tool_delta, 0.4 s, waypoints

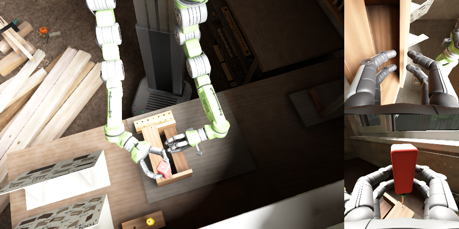R -56 1072 207, 80 12 -59, -59 -3 -81, 35, tips 19 -22 144, 18 28 147, -18 29 147, -18 -22 144. L -36 1232 342, -93 24 -30, -23 -97 -6, 23, tips 19 19 147, 18 -20 146, -18 -19 146, -18 19 147. Base. Camera 2208, -2 92 38, 100 2 0

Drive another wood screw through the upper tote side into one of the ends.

R471499505500496503486t499537480i500445464m500445465r500547470 L503498501500500500501t500500500i500500500m500500500r500500500 B499500500
